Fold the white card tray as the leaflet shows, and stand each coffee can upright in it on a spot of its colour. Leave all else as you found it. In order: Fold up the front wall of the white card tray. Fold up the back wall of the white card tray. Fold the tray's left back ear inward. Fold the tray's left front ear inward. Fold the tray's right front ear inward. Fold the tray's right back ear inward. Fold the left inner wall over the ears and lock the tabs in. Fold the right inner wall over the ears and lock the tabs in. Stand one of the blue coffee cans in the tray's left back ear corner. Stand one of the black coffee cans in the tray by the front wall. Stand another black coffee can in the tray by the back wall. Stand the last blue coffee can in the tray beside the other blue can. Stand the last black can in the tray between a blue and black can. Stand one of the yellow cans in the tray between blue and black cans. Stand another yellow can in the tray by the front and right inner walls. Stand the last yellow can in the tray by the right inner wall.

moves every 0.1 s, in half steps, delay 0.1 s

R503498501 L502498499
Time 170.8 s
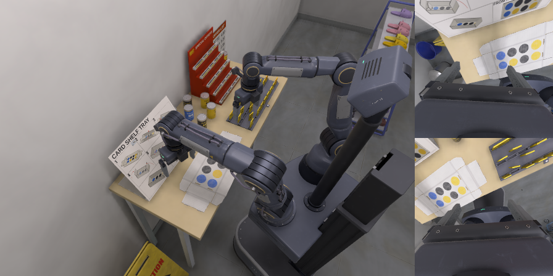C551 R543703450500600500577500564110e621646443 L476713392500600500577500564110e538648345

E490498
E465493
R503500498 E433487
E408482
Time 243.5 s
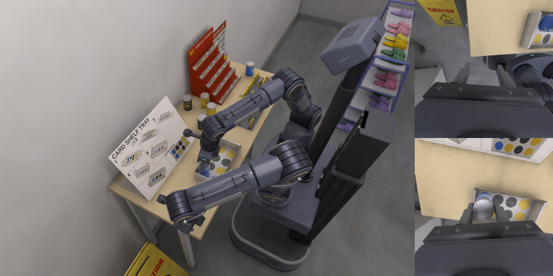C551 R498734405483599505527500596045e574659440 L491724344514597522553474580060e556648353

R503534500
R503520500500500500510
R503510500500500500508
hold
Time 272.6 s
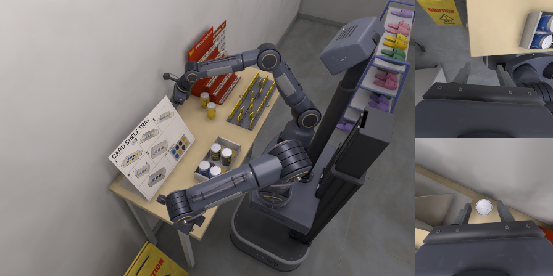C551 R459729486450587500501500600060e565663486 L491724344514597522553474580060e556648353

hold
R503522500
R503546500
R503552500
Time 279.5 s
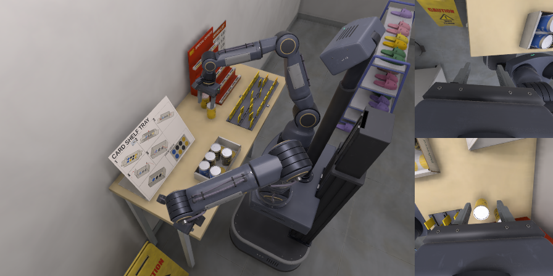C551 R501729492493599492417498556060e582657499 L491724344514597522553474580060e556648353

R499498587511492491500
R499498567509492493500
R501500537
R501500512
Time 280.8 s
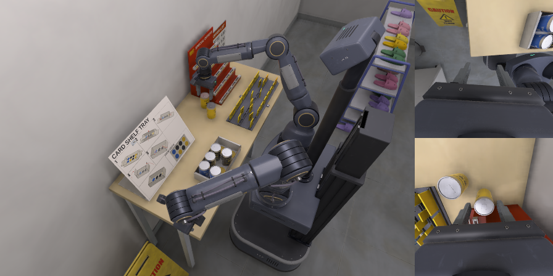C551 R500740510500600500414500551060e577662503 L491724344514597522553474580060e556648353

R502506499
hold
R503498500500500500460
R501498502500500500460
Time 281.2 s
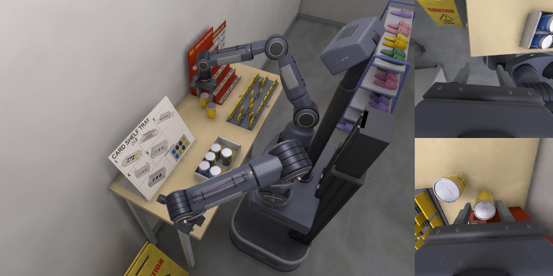C551 R500741510500600500414500551060e576662503 L491724344514597522553474580060e556648353

R503498500500500500460
hold
hold
hold
hold
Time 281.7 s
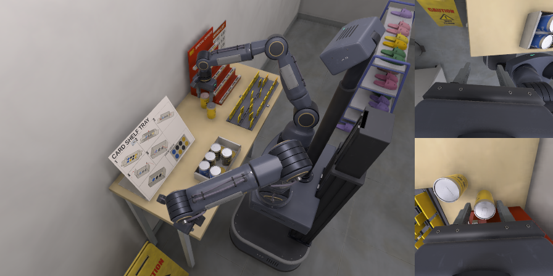C551 R500741510500600500414500551045e576662503 L491724344514597522553474580060e556648353

R501500502500500500460
R501494502500500500490
R503468500500500500490
R502436499500500500490
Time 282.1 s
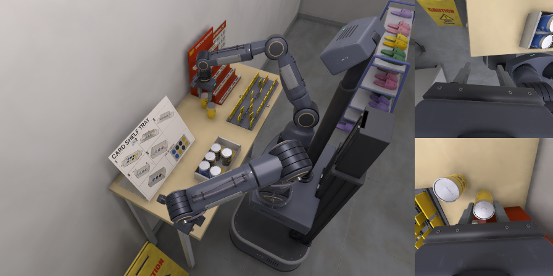C551 R501740510500600500414501551044e577662503 L491724344514597522553474580060e556648353

R502412496
R503408488500502500500
R508422458501510502500
R514448426500516500500
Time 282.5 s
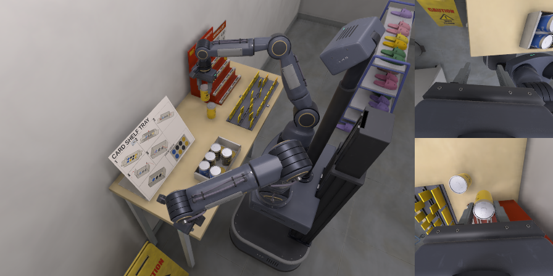C551 R501722508500600500415500552044e579659499 L491724344514597522553474580060e556648353

R518472403500520500500
R519490397500524500500
R520498391500526500500
R519500394500524500500
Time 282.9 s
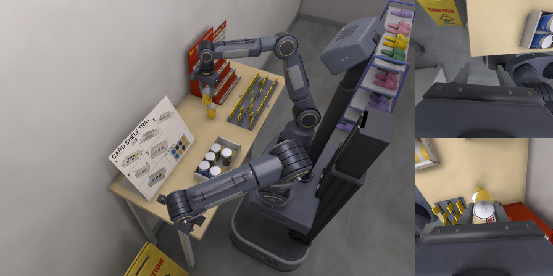C551 R504717484500600501426500567044e582654491 L491724344514597522553474580060e556648353

R518500393498524501500
R518498393497524500500
R519498394499524498500
R519500394500524500500
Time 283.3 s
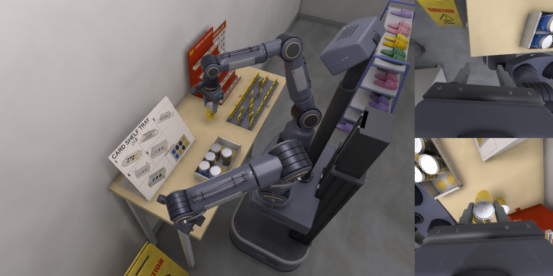C551 R508717460500600500439500579044e582652483 L491724344514597522553474580060e556648353

R520500391498524501500
R519498394498524501500
R519498394500524500500
R519498394500524500500
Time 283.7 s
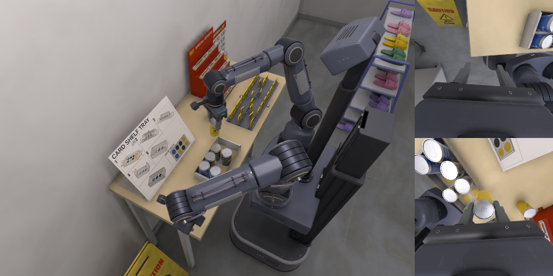C551 R512717436500600501455499589044e580651473 L491724344514597522553474580060e556648353

R519498394498524501500
R518498400498524501500
R517498411500520500500
R513498432500516500500
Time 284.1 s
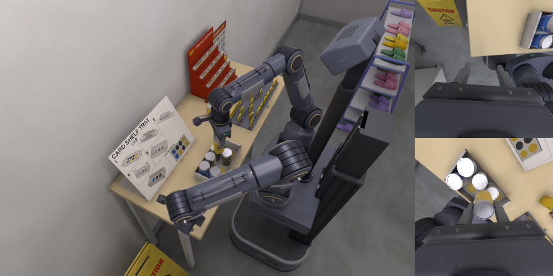C551 R515717414500600501471499596044e578652461 L491724344514597522553474580060e556648353

R509498463
R504498489
hold
hold
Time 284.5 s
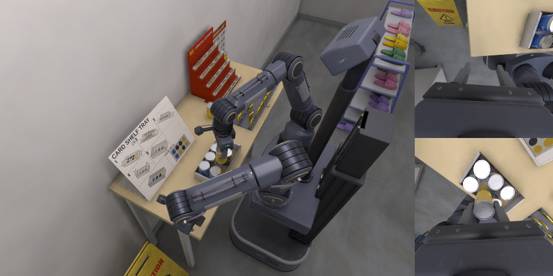C551 R516717409500600501474499597044e577653458 L491724344514597522553474580060e556648352

hold
hold
R502524503
R504554502
R504570502
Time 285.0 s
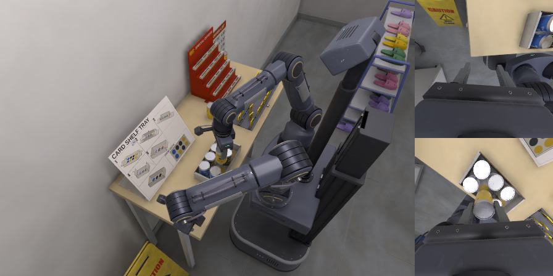C551 R516723410500600501474499597044e576653458 L491724344514597522553474580060e556648352

R503572500
R501560502
R502546503
R504532502
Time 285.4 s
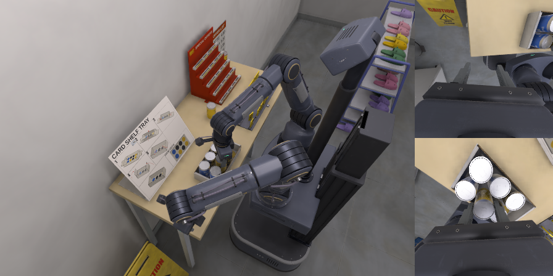C551 R516736410500600501474499597044e574655457 L491724344514597522553474580060e556648353

R503522500498502501510
R503508500500502500508
R503500500500500500500
hold
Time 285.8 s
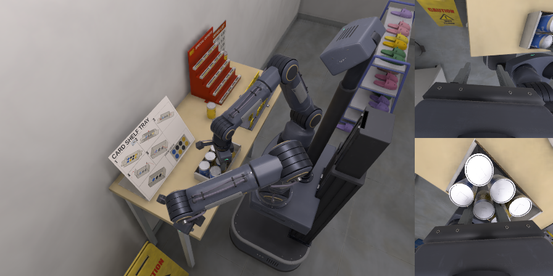C551 R516740410500600500475500597051e573655457 L491724344514597522553474580060e556648352

hold
hold
R503494500
R503468500
R505442509500500500507
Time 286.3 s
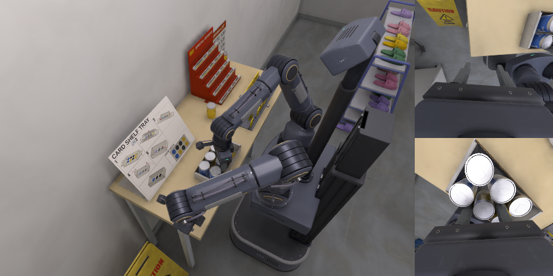C551 R516739410500600500475500597052e574655458 L491724344514597522553474580060e556648352

R513450543500502503500
R521472580499504506500
R526488599499506508500
R527494603501506507500
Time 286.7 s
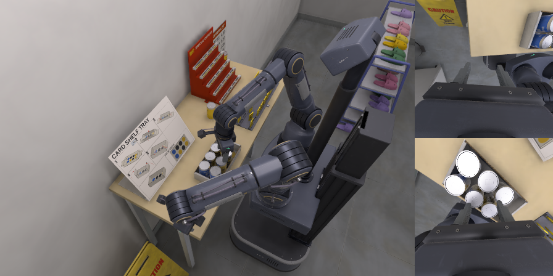C551 R519730422497600500477499597059e584649468 L491724344514597522553474580060e556648353

R527498603501506507500
R525500604501506507500
R527498603501506507500
R528498605501506507500
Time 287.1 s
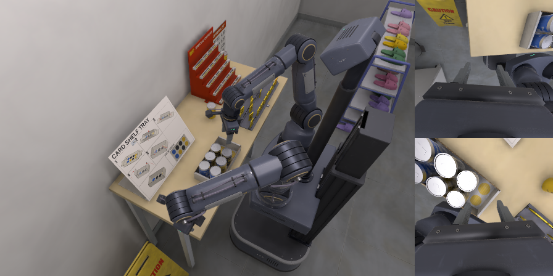C551 R524730444491600500481499598059e597646480 L491724344514597522553474580060e556648353

R527498603501504507500
R527498603501506507500
R527498603499506508500
R527500603501506507500
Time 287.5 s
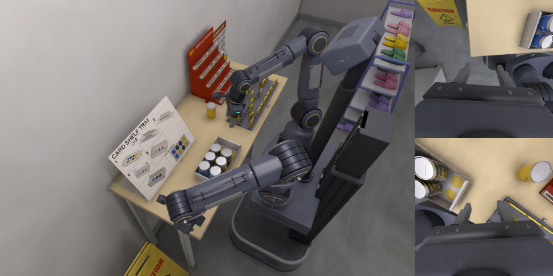C551 R530730469484599500486498599059e611646489 L491724344514597522553474580060e556648353

R526500606501506507500
R527498603501506507500
R527498603501506507500
R527498603501506507500
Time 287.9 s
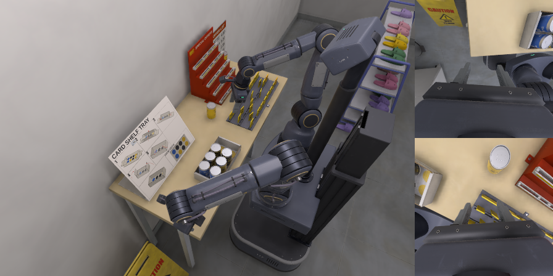C551 R536730492479598500490498600059e622647492 L491724344514597522553474580060e556648353

R526498602501506507500
R525498604501506507500
R527498603501506507500
R526498602502506509500
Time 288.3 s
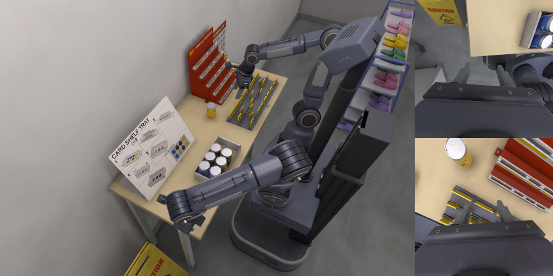C551 R540730512474597501494498600059e627648492 L491724344514597522553474580060e556648353

R526498602502506509500
R527498603501506507500
R527500603499506508500
R526500602499506508500
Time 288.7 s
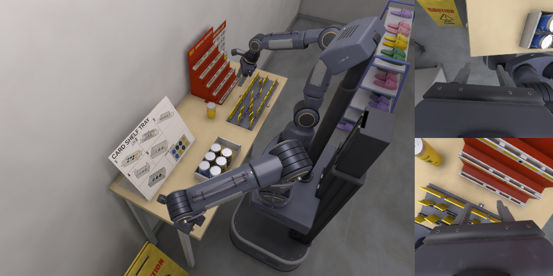C551 R546730535468595502499498600059e625648494 L491724344514597522553474580060e556648353

R526498602501506507500
R527498603501504507500
R525498604501506507500
R521498602502506509500e453514534
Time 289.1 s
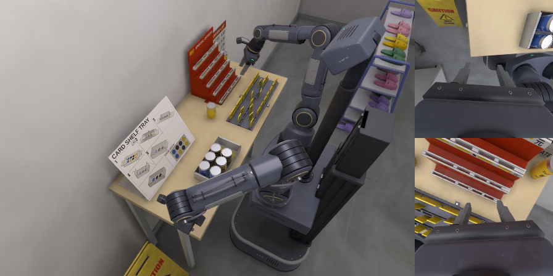C551 R552730561462593503504499600059e617649499 L491724344514597522553474580060e556648353

R511498603502506509500
R494498600502506509500
R467498594500508510500
R441498584500508510500
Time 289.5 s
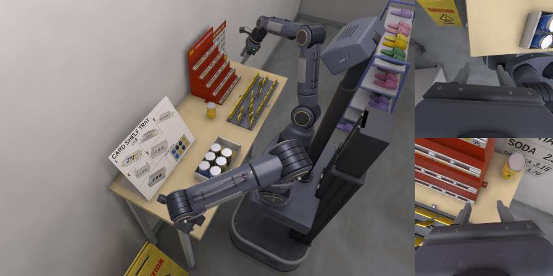C551 R551729580457590505508499600059e605656511 L491724344514597522553474580060e556648353

R423498567501506507500
R414498556501506507500
R423496544501506507500
R440496534501504507500
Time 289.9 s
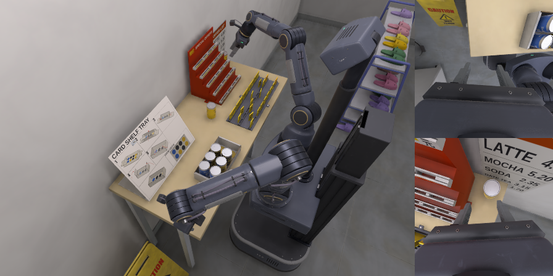C551 R533729596452588506513500599059e593668521 L491724344514597522553474580060e556648353

R468496517
hold
hold
hold
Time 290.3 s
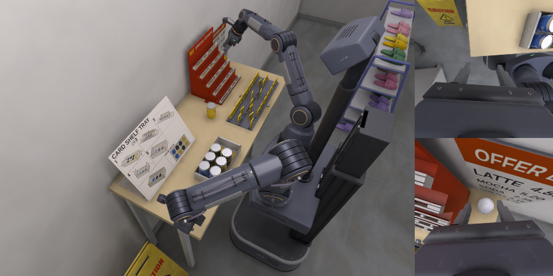C551 R528729598451587507513500599059e590671524 L491724344514597522553474580060e556648353

hold
hold
R499498498
hold
hold
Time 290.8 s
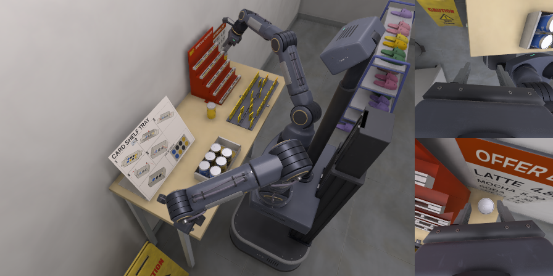C551 R528729598451587507513500599059e590671524 L491724344514597522553474580060e556648353

hold
R501522504
R498544507
R499554506
R501544502
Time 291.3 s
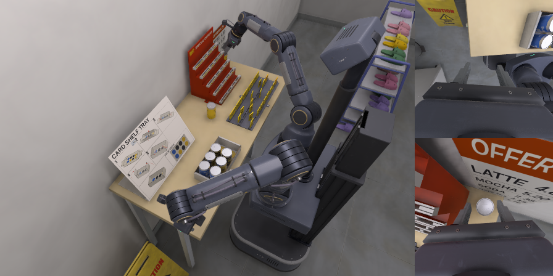C551 R527737599451587507513500599059e589673525 L491724344514597522553474580060e556648353

R502528499
hold
hold
R502498499500500500460
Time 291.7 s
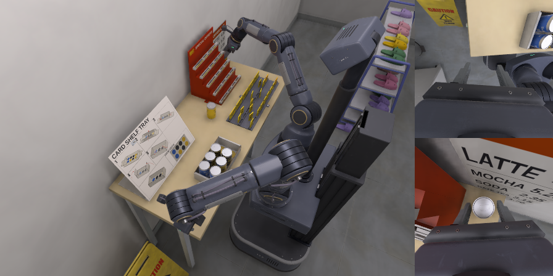C551 R528741599451587507513500599059e589674526 L491724344514597522553474580060e556648353

R502498499500500500460
R502498499500500500460
hold
R502498499500500500460
R502498499500500500490
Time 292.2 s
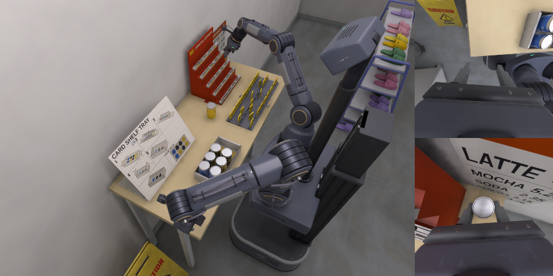C551 R528741599451587506513500599045e589674526 L491724344514597522553474580060e556648353

R502492499501500502490
R502466499501500502490
R506436495
R533428480500496500500
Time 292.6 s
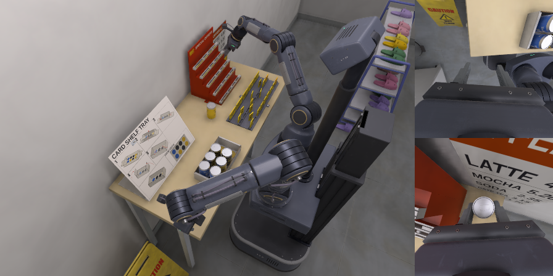C551 R529732599450586507513500599045e590672525 L491724344514597522553474580060e556648353

R560434463500494500500e539450465
R579446452500492500500e551442455
R581458445500490500500
R577464433499488498500
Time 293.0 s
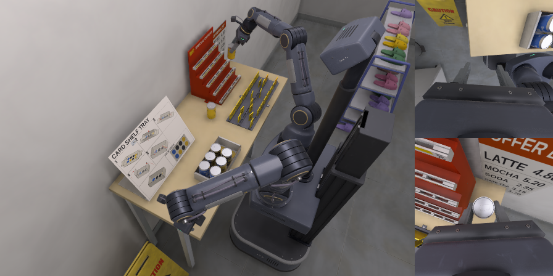C551 R545722588450586504507500600045e602660515 L491724344514597522553474580060e556648353

R564468420499488498500
R544476403500486500500
R520484396500486500500
R500492392499488498500
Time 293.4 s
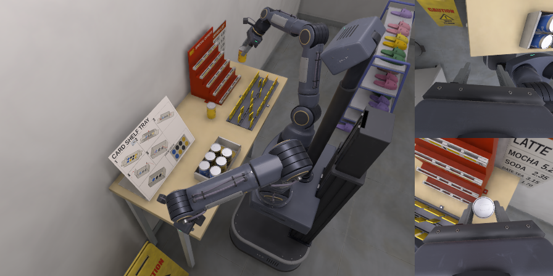C551 R552717567450587499497499600045e616651502 L491724344514597522553474580060e556648353

R487496389499488498500
R481498391500488500500
R481498391498488501500
R482496392498488501500
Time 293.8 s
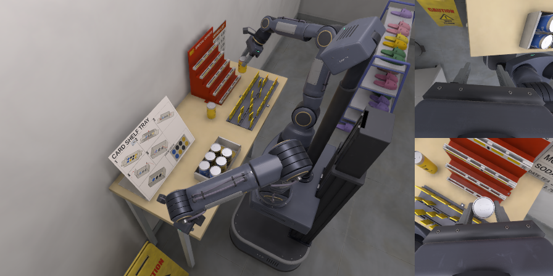C551 R548717543450587494488500599045e629648492 L491724344514597522553474580060e556648353

R481496391500488500500
R480498392500488500500
R480498389498488501500
R481498391498490501500
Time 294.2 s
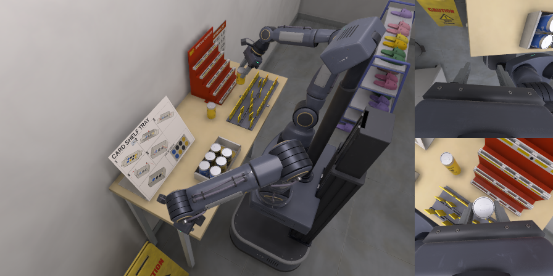C551 R544717519451587490480500598045e638649488 L491724344514597522553474580060e556648353

R482498392500490500500
R482498395500488500500
R481498393498488501500
R482498392498488501500
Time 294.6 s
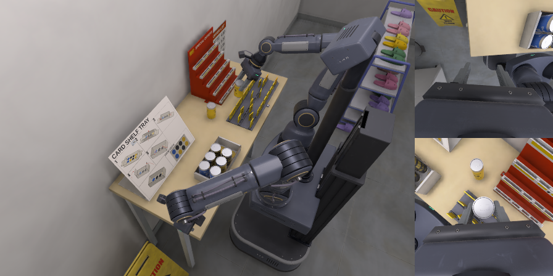C551 R540717499452587487473500596045e642650488 L491724344514597522553474580060e556648353

R481496391500488500500
R481498393499490498500
R481498393497490500500
R482498392498488501500
